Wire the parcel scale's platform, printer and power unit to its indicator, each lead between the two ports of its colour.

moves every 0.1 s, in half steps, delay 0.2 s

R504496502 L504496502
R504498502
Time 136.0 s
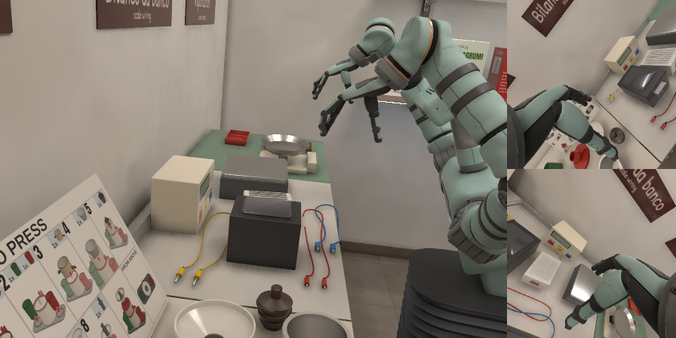C519 R559551571500600500404500528081t513490603i518589604m503590605e624536619 L549550462500600500596500472081t513510603i518411604m503410605e611554416

R503500497496500500500
R501504492491500500500
R500508485486500498500e495504502
R502510475478502495500e497504503
R504512467472502494500e493508506
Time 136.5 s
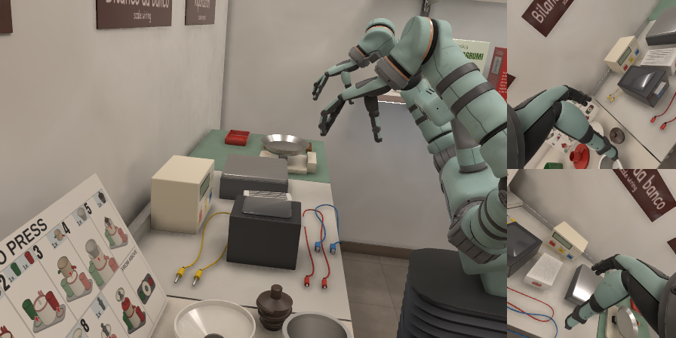C519 R559552570500600497404501528081t513490603i518589604m503590605e624537620 L549550462500600500596500472081t513510603i518411604m503410605e611554416

R504516460464504493500e490512509
R508514453457506490500e491514509 L504498502
R511512446450508484500e490514509
R514508438442512479500e488516512
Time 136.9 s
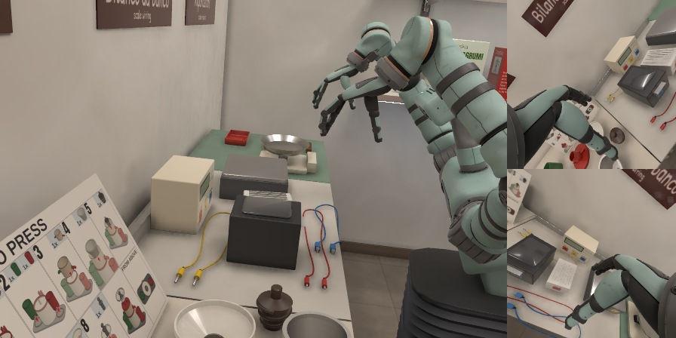C519 R559555562505597476405512528081t513490603i518589604m503590605e623537621 L549550462500600500596500472081t513510603i518411604m503410605e611554415

R518500434435516474500e487518514
R520492430428520466500e487520514
R519480432422526454500e487522514
R517466437416532443500e488524517
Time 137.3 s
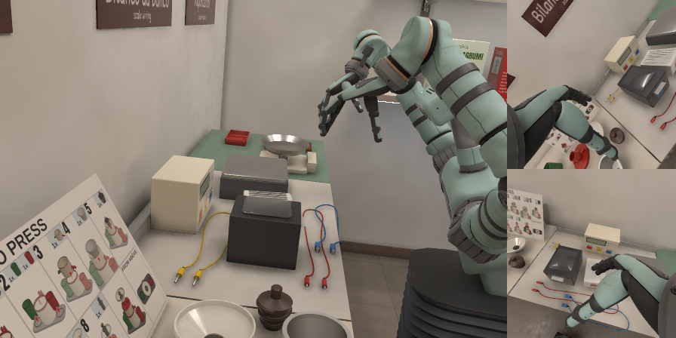C519 R561557547514576437411538526081t513490603i518589604m503590605e621540623 L549550462500600500596500472081t513510603i518411604m503410605e611554415

R513454445412536433500e487524519
R503444458410538421500e487526519
R490434474410542408500e488526517
R475432491409542394500e488526517
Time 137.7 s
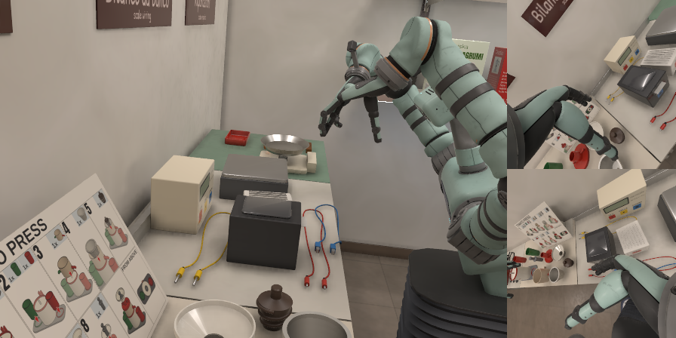C519 R564549531514517402442581506081t513490603i518589604m503590605e619544626 L549550462500600500596500472081t513510603i518411604m503410605e611554416

R464432508407540384500e491522516
R453436523407536374500e492520514
R446446533406532367500
R443456540406526362500
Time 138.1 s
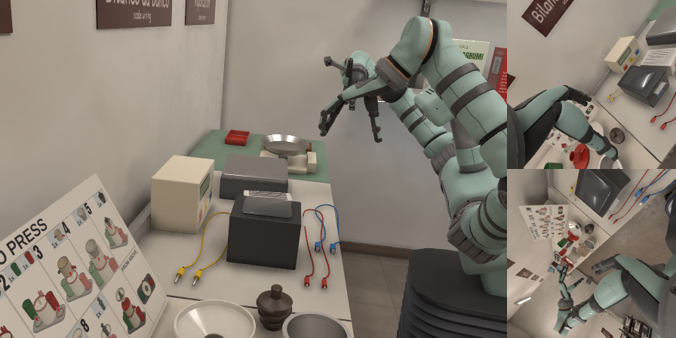C519 R557533528468455416508587451081t513490603i518589604m503590605e618549630 L549550462500600500596500472081t513510603i518411604m503410605e611554415

R445468546402518360500
R450480544400512360500
R458492540398508359500
R469502536399506362500
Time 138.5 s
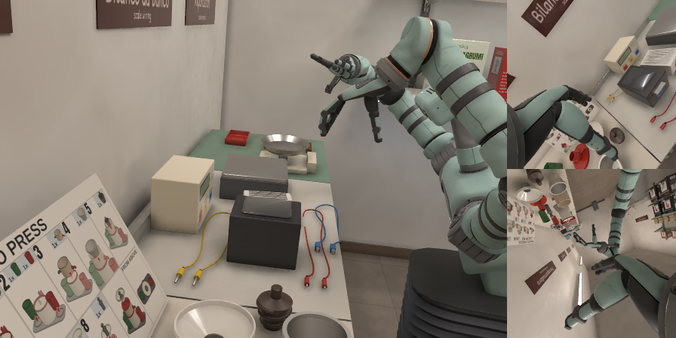C519 R543524538412478458543496410081t513490603i518589604m503590605e617551631 L549550462500600500596500472081t513510603i518411604m503410605e611554415

R478514534400506366500
R487526534404512370500
R498538543415518375500e501512512
R514550558431524384500e514512522
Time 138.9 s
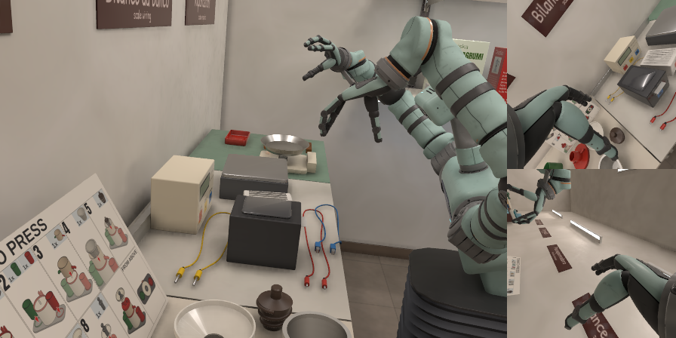C519 R535528546423543454483415450081t513490603i518589604m503590605e617551631 L549550462500600500596500472081t513510603i518411604m503410605e611554415

R534562572456530397500e527512532
R553566583480530412500e537510536
R569566587499524428500e538512537
R578564587511518439500e539516535
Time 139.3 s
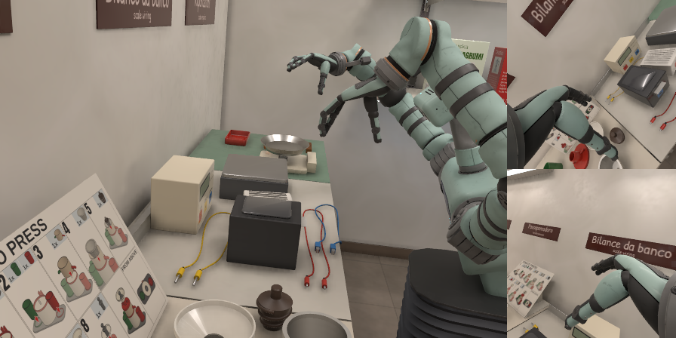C519 R538540557463565434413451501081t513490603i518589604m503590605e621553636 L549550462500600500596500472081t513510603i518411604m503410605e611554416

R581560584519516447500e539514530
R581552579522512455500e536514527
R582542576524506460500e535514524
R580536571524504465500e533512519
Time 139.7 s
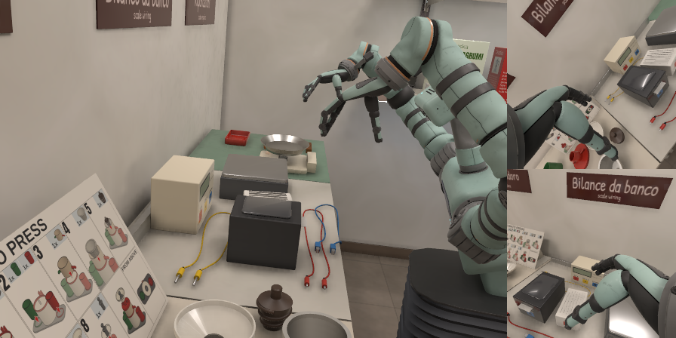C519 R555556577488580441401497517081t513490603i518589604m503590605e631556645 L549550462500600500596500472081t513510603i518411604m503410605e611554416

R575530564524504471500e529514517
R567524556522500475500e527510514
R559518550520498478500e526508511
R551514542518500484500e520508509
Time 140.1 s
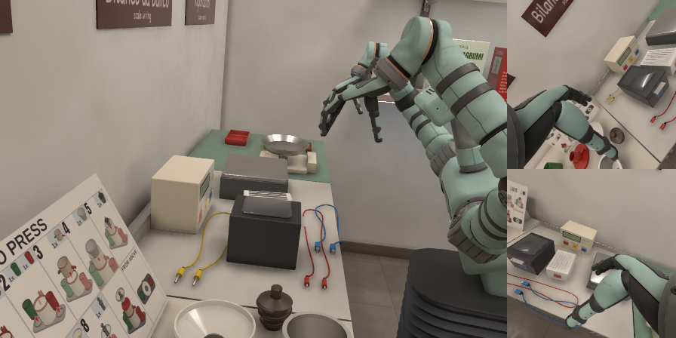C519 R571564591505588453404517522081t513490603i518589604m503590605e640560650 L549550462500600500596500472081t513510603i518411604m503410605e611554416

R541510536515500487500e516508507
R534506528511498490500e513506506
R526504520510498493500
R518502514507498494500
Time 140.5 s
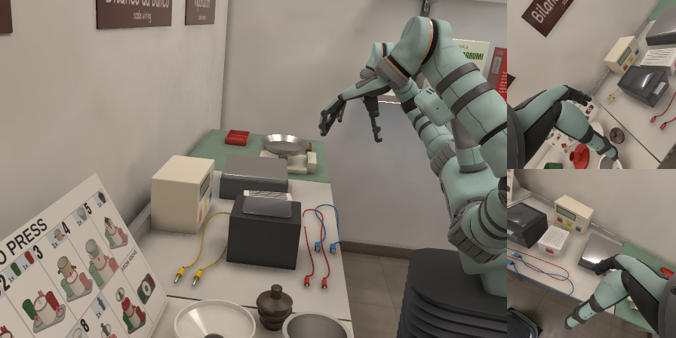C519 R585569603519592466408528526081t513490603i518589604m503590605e646561653 L549550462500600500596500472081t513510603i518411604m503410605e611554416

R510500507
R505496502503500499500
hold
hold
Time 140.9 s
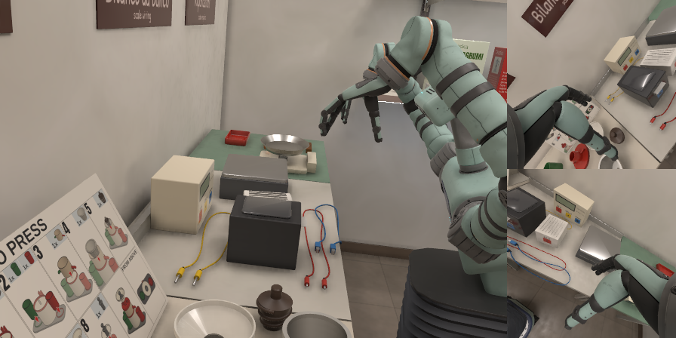C519 R589570606523593471409531526081t513490603i518589604m503590605e649562653 L549550462500600500596500472081t513510603i518411604m503410605e611554416

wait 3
R503496499
R504494500
hold
hold
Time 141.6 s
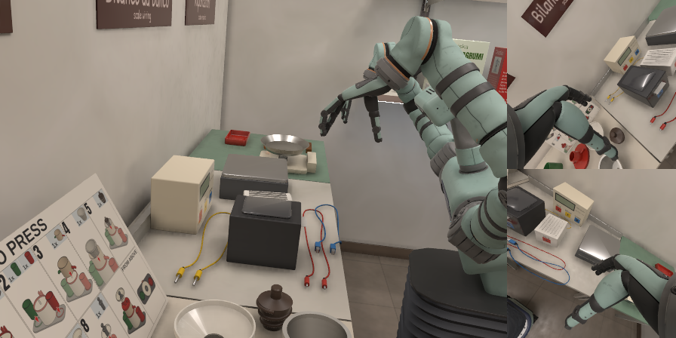C519 R589570606523593472409531527081t513490603i518589604m503590605e648562653 L549550462500600500596500472081t513510603i518411604m503410605e611554416

hold
R500500500 L503498499
hold
R503498499e504492502 L503500499e498494495
Re508486501 Le500492491
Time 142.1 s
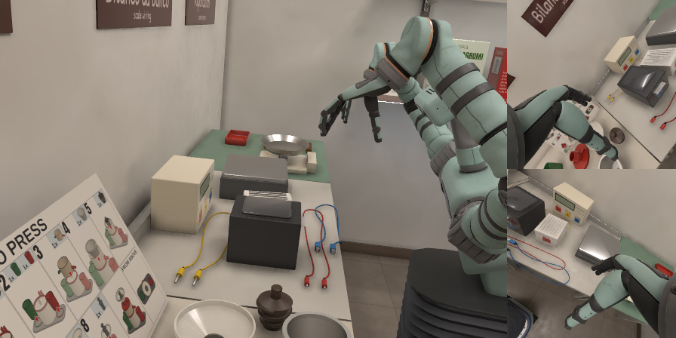C519 R589570606523593472409531527081t513490603i518589604m503590605e648562653 L549550462500600500596500472081t513510603i518411604m503410605e611554416

Re510484502 Le498490490
Re510486502 L502500501e496490489
R500500500e513480501 Le499486488
Re513478501 Le499486487
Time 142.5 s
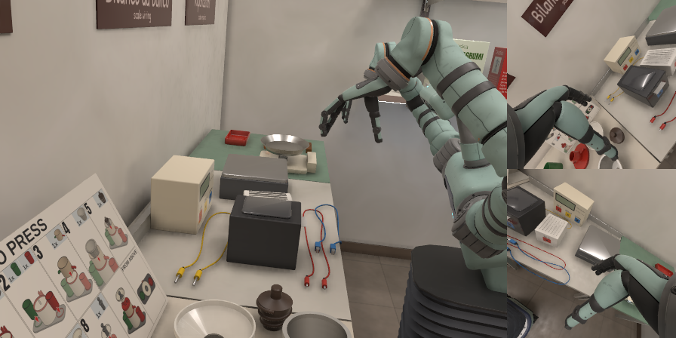C519 R589570606523593472409531527081t513490603i518589604m503590605e650559653 L549550462500600500596500472081t513510603i518411604m503410605e611553414

R502500501e514474502 L503500499e499486487
Re515472500 Le500484485
Re515468500 Le500484485
Re515466500 Le500482485
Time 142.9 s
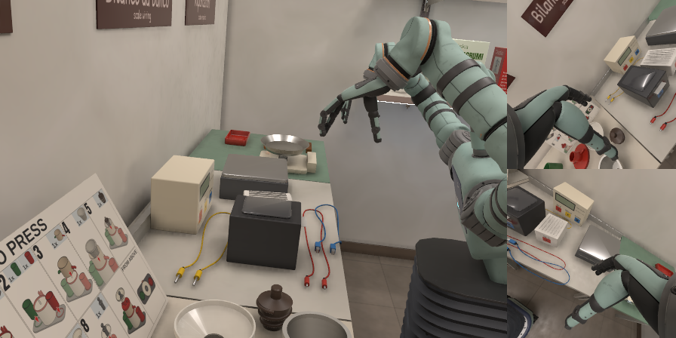C519 R589570606523593472409531527081t513490603i518589604m503590605e654554654 L549550462500600500596500472081t513510603i518411604m503410605e611550411

Re513464499 Le500482485
Re513462499 Le500482485
Re513462499 Le501482487
Re512464499 Le501484487
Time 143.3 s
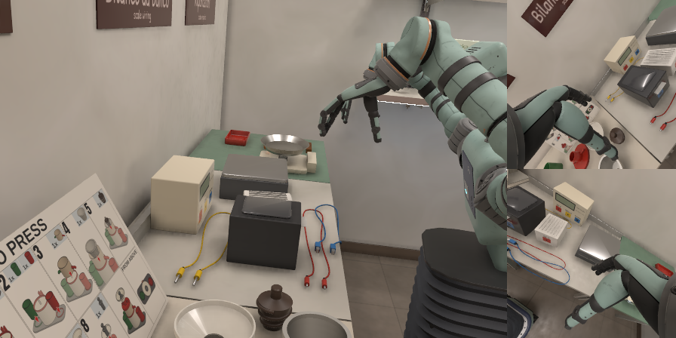C519 R589570606523593472409531527081t513490603i518589604m503590605e658546654 L549550462500600500596500472081t513510603i518411604m503410605e611546407

Re509466500 Le500484489
Re507464499 Le502484490
Re507466499 Le502486490
Re505468498 Le501486492
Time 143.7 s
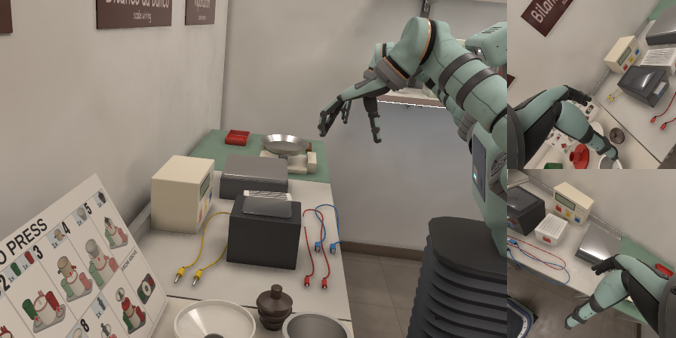C519 R589570606523593472409531527081t513490603i518589604m503590605e661538653 L549550462500600500596500472081t513510603i518411604m503410605e611543404

Re503468497 Le501486492
Re503468497 Le501488494
R502496501e503470499 Le501488494
Re501472498 L504496500e502488495
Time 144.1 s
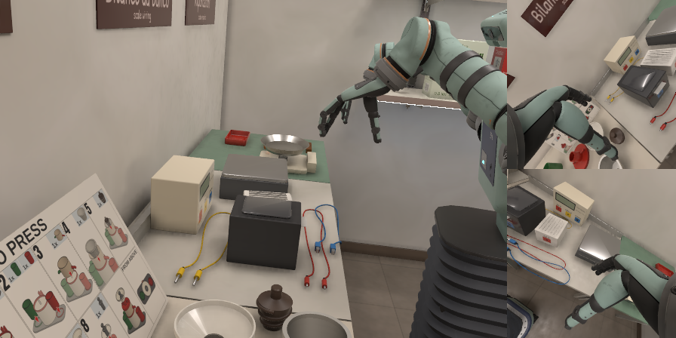C519 R589570606523593472409531527081t513490603i518589604m503590605e663530653 L549550462500600500596500472081t513510603i518411604m503410605e612539402

Re501472498 Le502490496
Re501476498 Le502492496
Re498478499 Le501492498
R503496499e498476499 Le501492498
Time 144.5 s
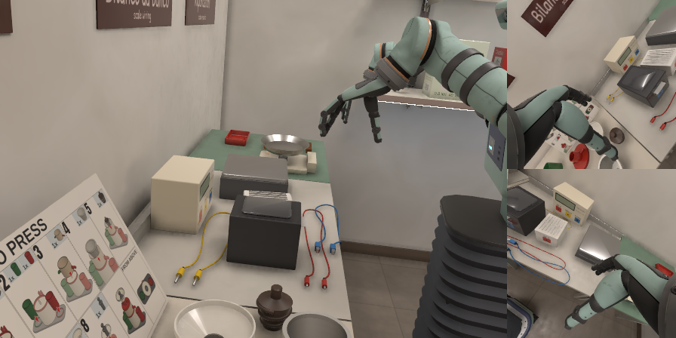C519 R589570606523593472409531527081t513490603i518589604m503590605e664523652 L549550462500600500596500472081t513510603i518411604m503410605e613537401

Re499472497 L503496499e503492499
Re500480500 Le501492498
Re498486499 Le500496500
R502494501e498488499 Le500496500
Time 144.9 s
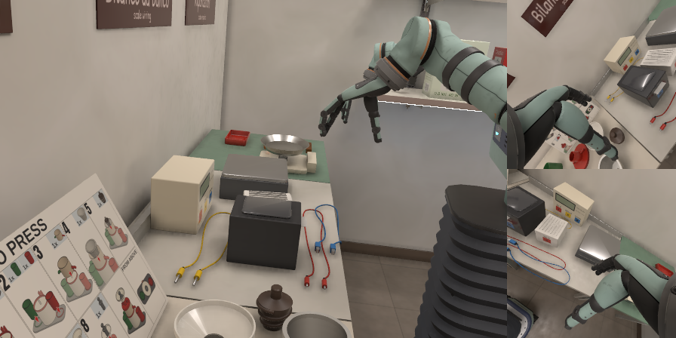C519 R589570606523593472409531527081t513490603i518589604m503590605e664518652 L549551462500600500596500472081t513510603i518411604m503410605e613535400

Re496494498 L502496501
hold
Re500494500 L504494500e500498500
hold
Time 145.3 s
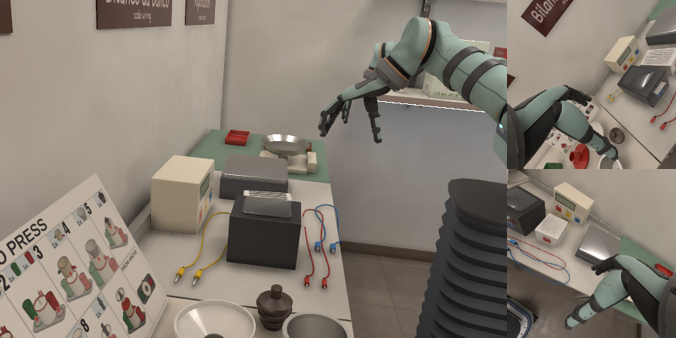C519 R589570606523593472409531527081t513490603i518589604m503590605e664515652 L549551462500600500596500472081t513510603i518411604m503410605e614533400

hold
L503498499
hold
hold
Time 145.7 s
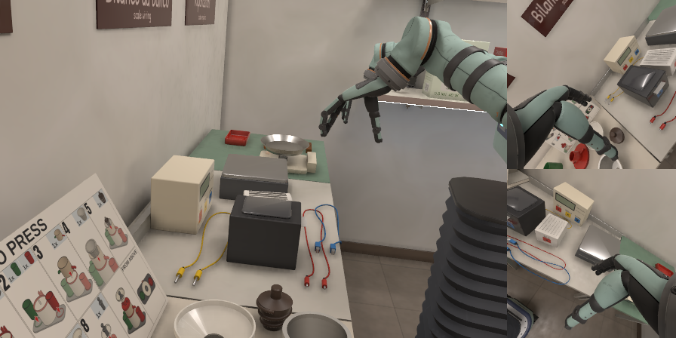C519 R589570606523593472409531527081t513490603i518589604m503590605e664514652 L549550462500600500596500472081t513510603i518411604m503410605e614533400

hold
B501495503
B503483510
B506469519
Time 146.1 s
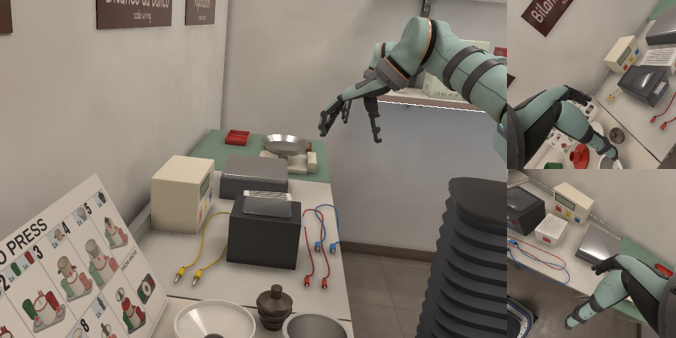C519 R589570606523593472409531527081t513490603i518589604m503590605e664514652 L549550462500600500596500472081t513510603i518411604m503410605e614533400

B508457527
B510449532
B511445534
B511446533
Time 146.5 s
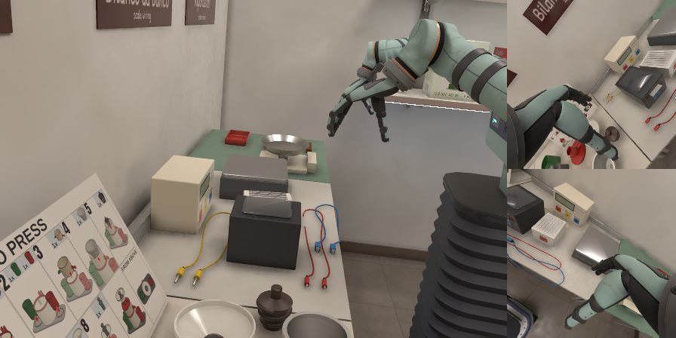C519 R585569615525593474407531521081t513490603i518589604m503590605e658514664 L555551468500600500598500478081t513510603i518411604m503410605e621533410

B510452530
B508462524
B505475516
B502489507
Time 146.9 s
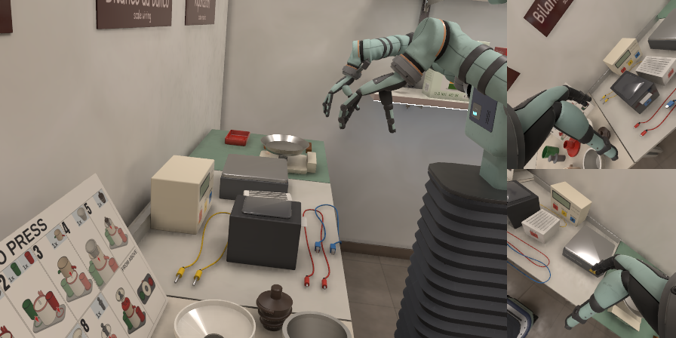C519 R577570631528593475406531511081t513490603i518589604m503590605e645514685 L562550482500600499599500488081t513510603i518411604m503410605e635533428

hold
hold
hold
hold
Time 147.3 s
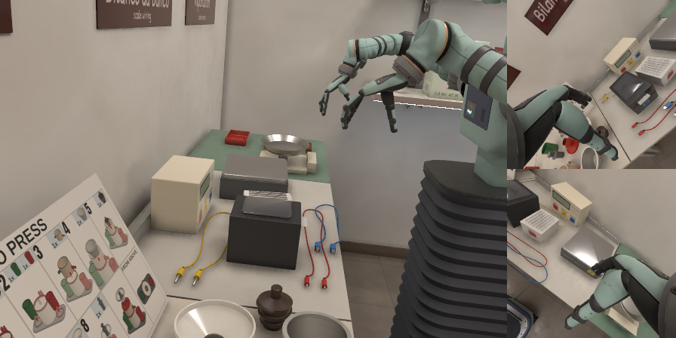C519 R576570632528593477405531510081t513490603i518589604m503590605e640514690 L563550482500600500600500490081t513510603i518411604m503410605e639533434

hold
hold
hold
hold
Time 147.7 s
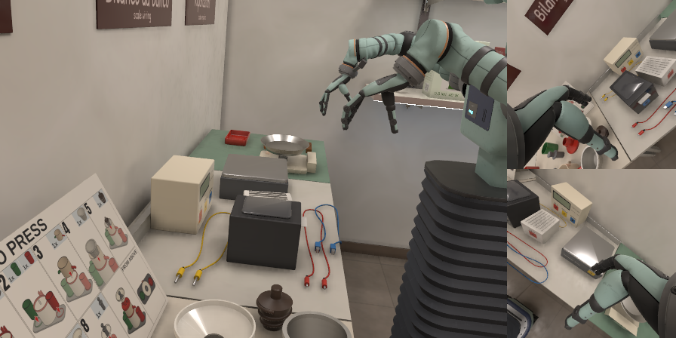C519 R576570632528593476405531510081t513490603i518589604m503590605e641514690 L563550482500600500600500490081t513510603i518411604m503410605e638533434

hold
hold
Li499500500m500504500
Li498500500m500524497
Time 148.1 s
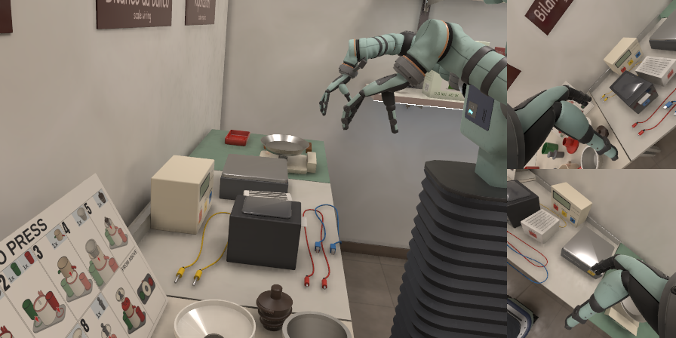C519 R576570632528593477405531510081t513490603i518589604m503590605e641514690 L563550482500600500600500490081t513510603i518411604m503410605e638533434

Li496500500m501545480
Li496500500m501546466
Lm501530461
Lm500510476
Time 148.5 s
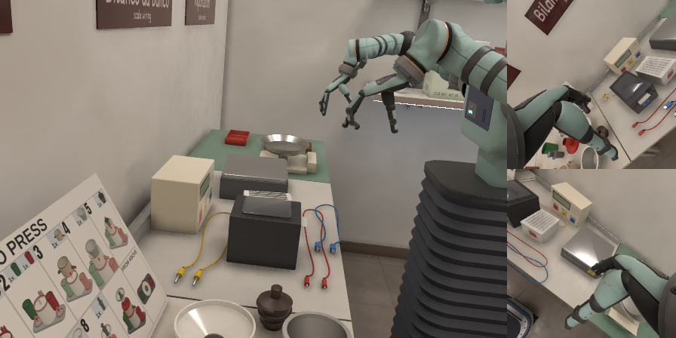C519 R576570632528593477405531510081t513490603i518589604m503590605e641514690 L563550482500600500600500490070t513510603i515411604m505444596e638533434

Lm500503491
Lm501501496
L503500503t500498501i500502501
L504520515497500503500t500493501i500508501
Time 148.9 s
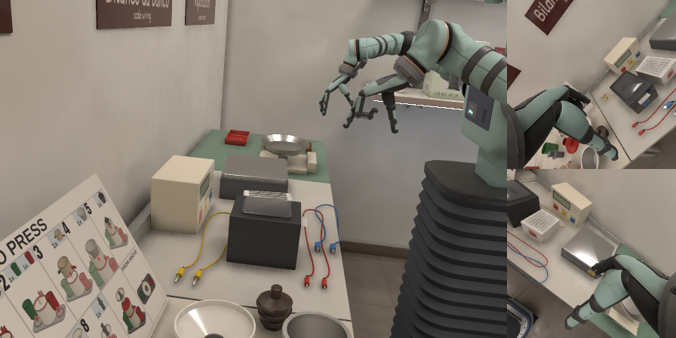C519 R576570632528593477405531510081t513490603i518589604m503590605e641514690 L563550482500600500600500490061t513511603i513412604m504463566e638533434

L506544527493500506500t500489501i500512501m500500499
L507562538492502508500t500488501i500512500
L508572545492502508500i500511500e482554512
L508576547490500507500t500493499i500511500e475562517
